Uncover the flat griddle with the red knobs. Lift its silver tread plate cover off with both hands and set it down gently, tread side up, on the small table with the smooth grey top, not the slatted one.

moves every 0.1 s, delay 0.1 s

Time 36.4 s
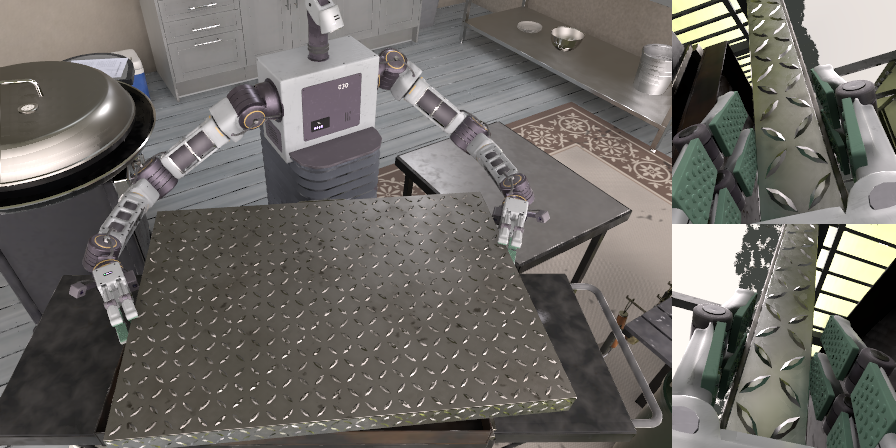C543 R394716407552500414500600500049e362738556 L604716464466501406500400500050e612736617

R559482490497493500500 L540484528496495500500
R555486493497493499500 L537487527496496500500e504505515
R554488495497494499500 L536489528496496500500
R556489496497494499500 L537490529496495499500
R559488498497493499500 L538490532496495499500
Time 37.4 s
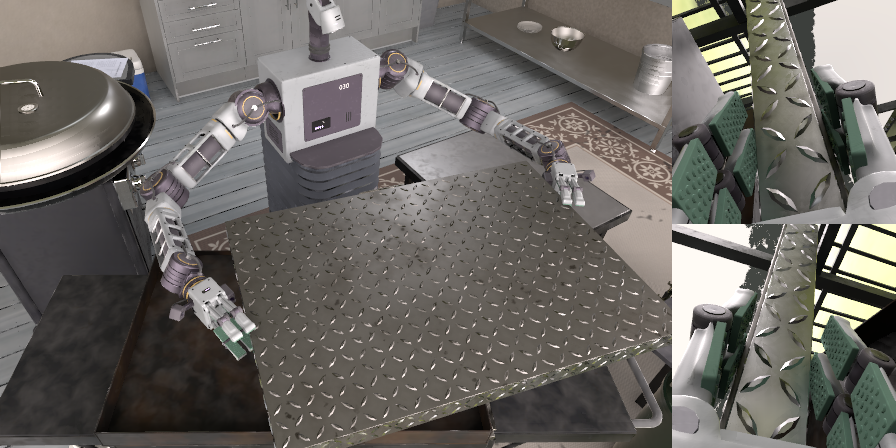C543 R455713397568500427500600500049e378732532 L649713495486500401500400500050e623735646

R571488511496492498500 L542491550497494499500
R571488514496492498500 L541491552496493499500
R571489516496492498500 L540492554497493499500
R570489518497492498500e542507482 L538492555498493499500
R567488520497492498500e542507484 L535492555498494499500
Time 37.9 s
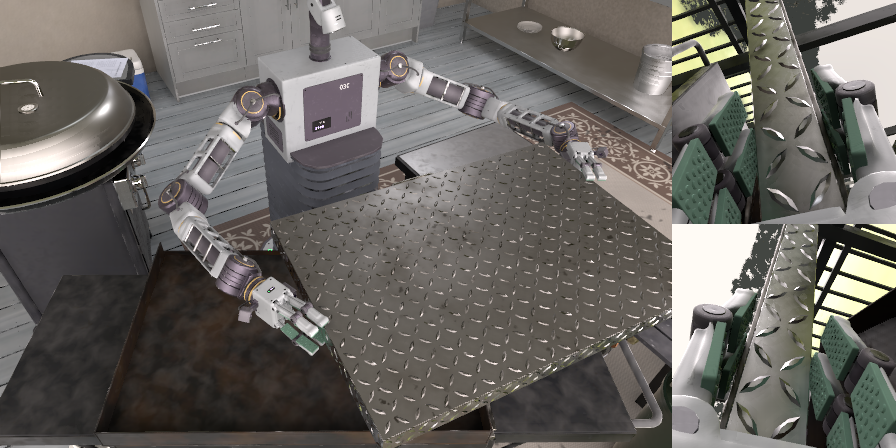C543 R494713401577500437500600500049e397733521 L674713524499499400499400501050e624732670

R560488522497493498500e537505487 L530492552498494499500
R553488522496494498500 L525492548497494498500
R548488521497494498500 L522491545497495498500
R546488522497494498500 L519491544498495498500e492505517
R544489523497494498500 L518491544498495498500e490512513
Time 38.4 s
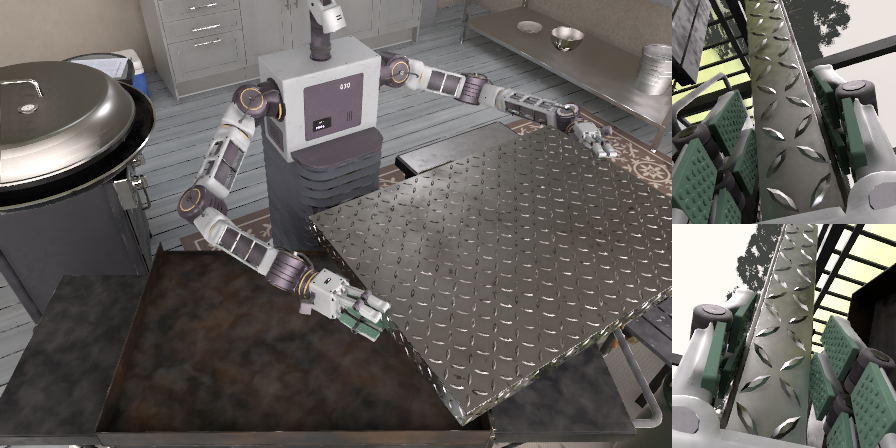C543 R520713409583500444500600500049e407733517 L688713547507499400499400501050e621730684

R543488524497494497500 L517492545497495498500e488516512
R545488527496494497500 L518492548497495498500e487520509
R547488529497494497500 L518492552498494498500e486517512
R549486533497494497500 L518492558497494498500e485514515
R551484537497493497500 L517492563497493498500e484512517
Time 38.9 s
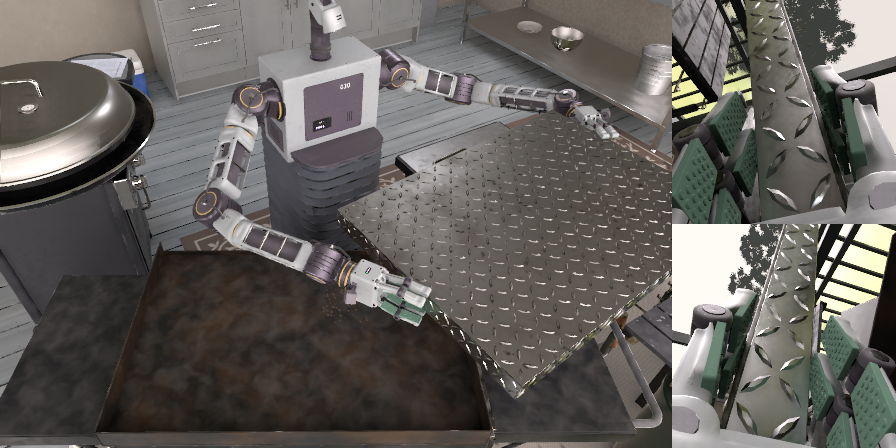C543 R543714419587500451500600500049e418733514 L698712571515500401500400500050e614737693

R551484541497493497500 L516490567497493498500e483512516
R550486543497493497500 L515491568498493498500e483510515
R547488544497493496500 L512491568498493497500e483510514
R544490545497493496500 L510492568498493497500e484509513
R541492547498493497500 L507492569498494497500e484507513
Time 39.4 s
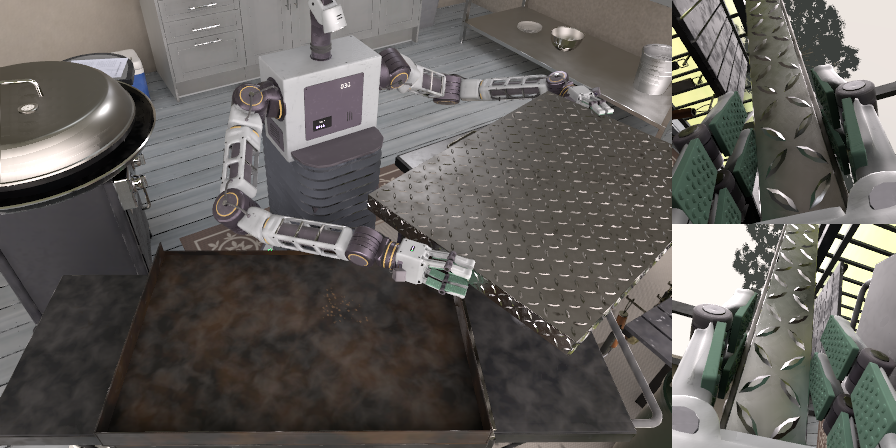C543 R570712437592500460500600499049e432732512 L707712605526499403500400501050e604743703

R539493549498493497500 L505493569499494497500
R537495549498493497500 L502494569499494497500
R535499550499493496500 L500497570499493497500
R533501550499493496500 L497498569499493497500
R530501550499493496500e523508509 L494499568499494497500
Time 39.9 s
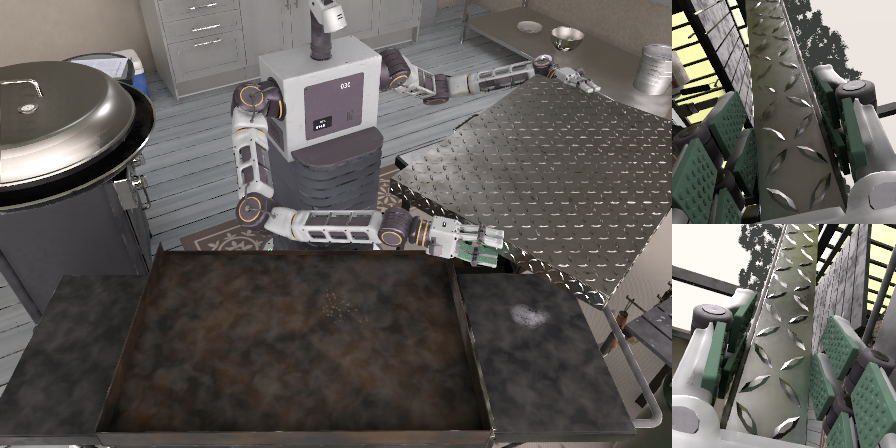C543 R593712462596500471500600499049e448740518 L710714644537499407500400501050e592747712

R527502551499493496500e521508509 L492499568499494497500
R525503552499493497500e520509511 L490501567499494497500
R523505552499493497500e520510513 L487502567500494497500
R521505552499493497500e519510514 L485502567500494497500
R519507551500493497500e517511514 L483502565500494497500
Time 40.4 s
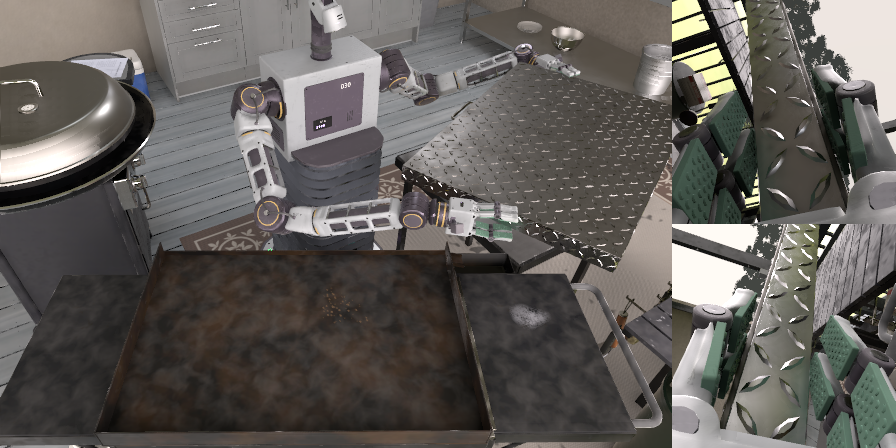C543 R606715484598499480500600499049e456746523 L707717676545498411499400502050e584749717

R516506551500494497500e515510514 L480503564500494497500
R514506552500494497500 L478503564500494497500
R512506552499494496500 L475503564500494497500
R510506552500493496500 L473502563500495497500
R507506551500493497500 L471503562500495497500
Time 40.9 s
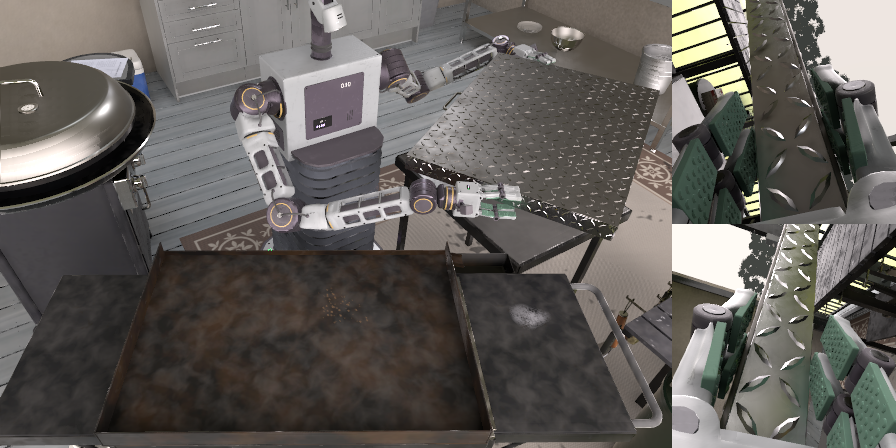C543 R616721512600499490501600499049e464756535 L696723714554498416499400502050e573749723

R505504551500494497500e508510514 L469501560500494498500
R503505550500494497500e507511515 L467500559501494497500
R501503548500494497500e506510515 L466499556501495497500
R498501545500494497500 L466498552501495497500
R497500539500495497500 L469496544501496497500
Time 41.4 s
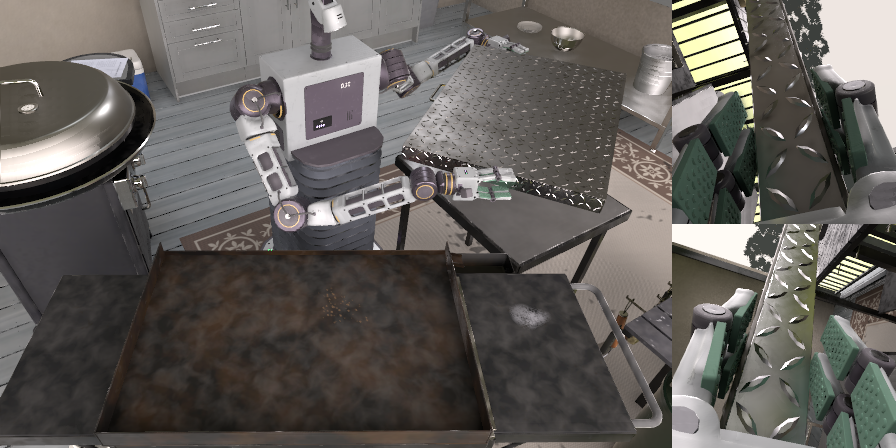C543 R618724535600499499501600499049e466761542 L681726742561498421499400502050e566746728

R496499532500495497500 L472495535501496497500
R497499524 L478494525
R497497517500497497500 L484494517501498498500
R497497511 L490493509
hold
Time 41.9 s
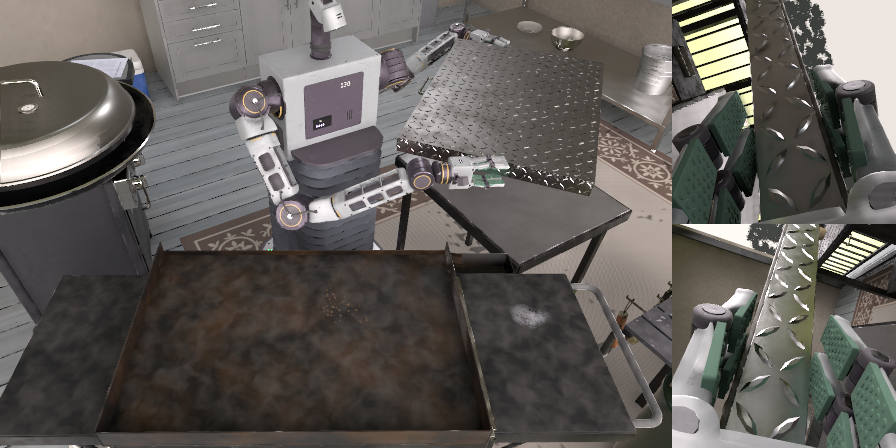C543 R617725550600499505501600499049e466766548 L669727760566498425499400502050e560742732

L498493499
hold
hold
R498498502 L498496498e506503498
R498503502e502503496 L498501498e505508498
R498511502e502510496 L498508498e504514499
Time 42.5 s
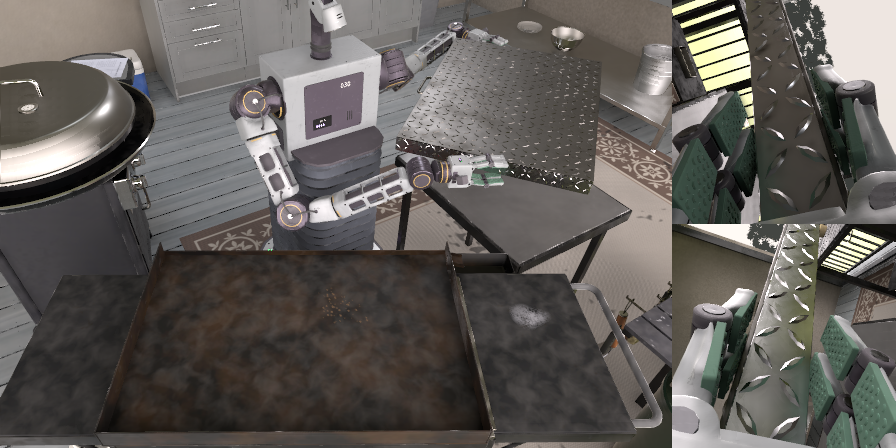C543 R617726550600499505501600499049e466766548 L668727761566498425499400502050e560742732

R498518501e502517497 L498515498e503518500
R498524502e502521499 L498521498e503522500
R498524502e501521499 L498522498e503522499
R498519502e503519499 L499516498e503520500
R498517501e504519499 L499514498e503520500
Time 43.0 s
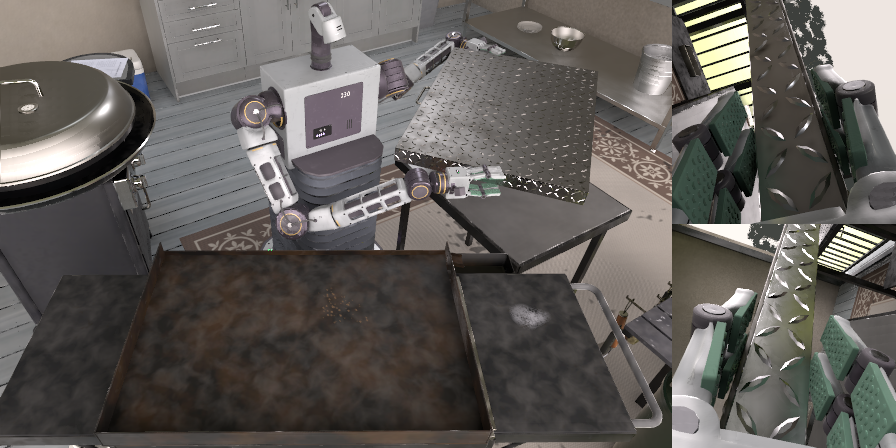C543 R617737550600499505501600499049e465776548 L668739761566498425499400502050e561753731

R498517501e504519499 L498514498e503520500
R498518502e503519498 L498516498e503520500
R498517502e503519498 L499515498e503520500
R498519502e503520499 L499516498e503521500
R499519502e503521499 L498516498e503521500
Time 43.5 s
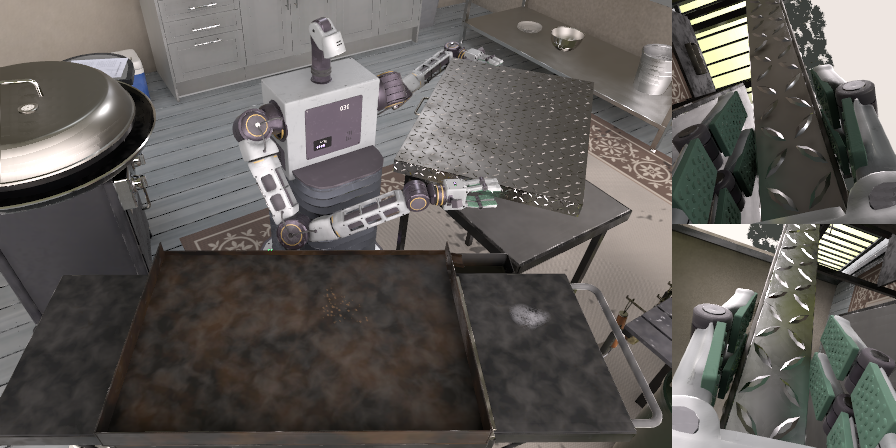C543 R617748550600499505501600499049e465787548 L668750761566498425499400502050e561764732

R499518502e504520499 L498515498e502521500
R498513502e505519499 L499512498e503520501
R498508502e505515499 L499506498e503515501
hold
hold
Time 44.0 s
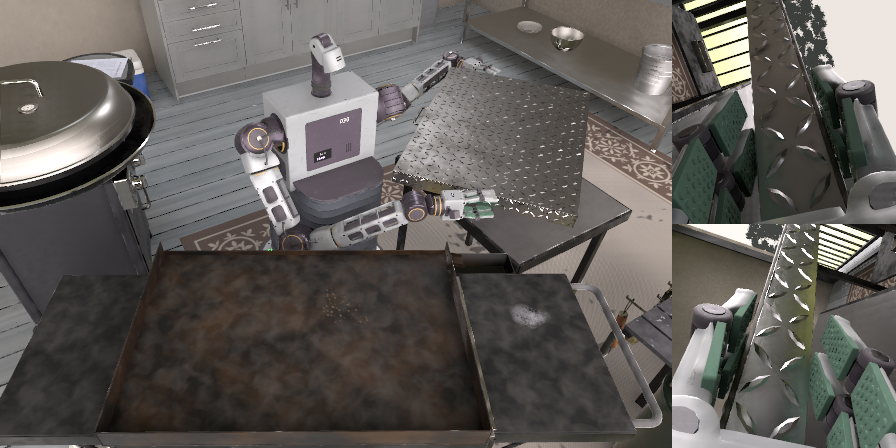C543 R617759550600500505500600499049e466799547 L668760761566498425499400501050e561775732

hold
hold
hold
R499505501 L499502498
R498513501 L498510498
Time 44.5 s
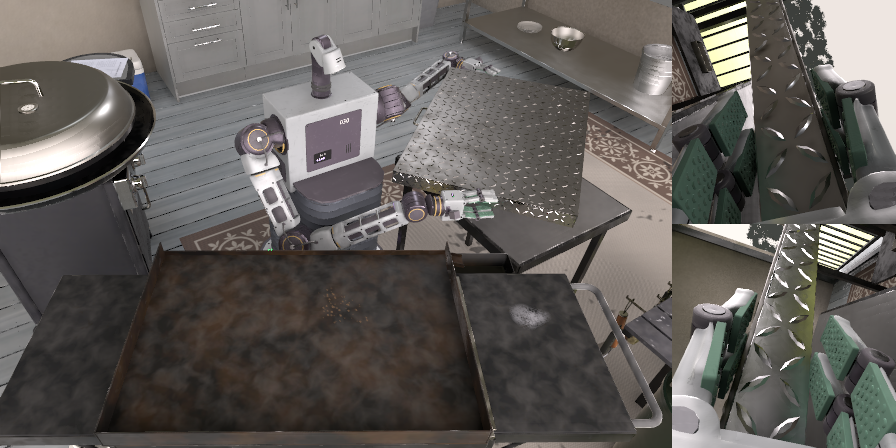C543 R617758550600499505501600499049e466798548 L668760761566498425499400502050e561775732

R498525501 L498522498
R498531501 L499529498
R499536502e492503499 L499532498501500498500
R498535501e493501497 L499532498
R498531501e495500498 L499529498
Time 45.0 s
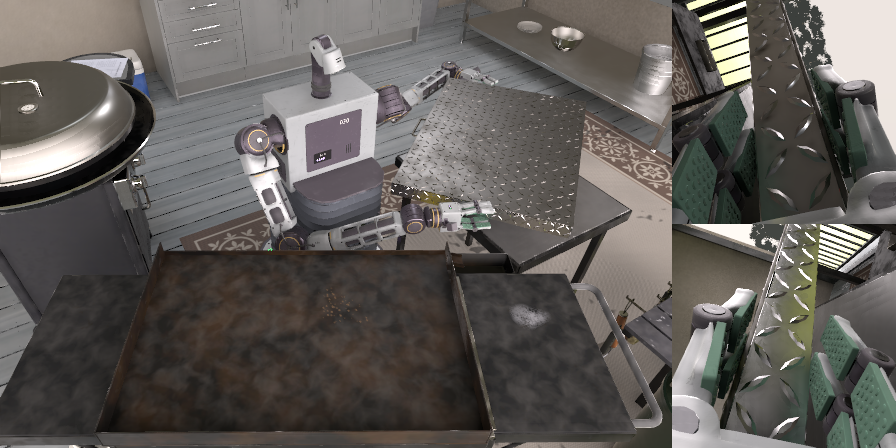C543 R617772550600498505502600499049e462801548 L668773761566497425498400502050e562778730

R498528501e497500498 L499525498
R499524501e499499498 L499520498
R498520501e500498498 L499517498
R498514501e501498498 L500512498
R498512501e501498498 L500510498
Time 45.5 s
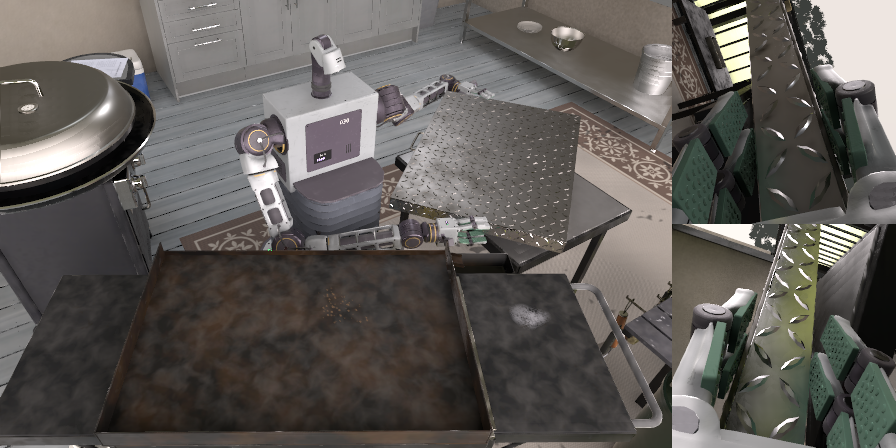C543 R617787550600498505502600499049e459802548 L668789761566498425498400502050e564780728

R499511501e502498497 L499507498
R499509501 L499505498
R499506501 L500503498
R498505501 L500502498
R498504501 L500501498
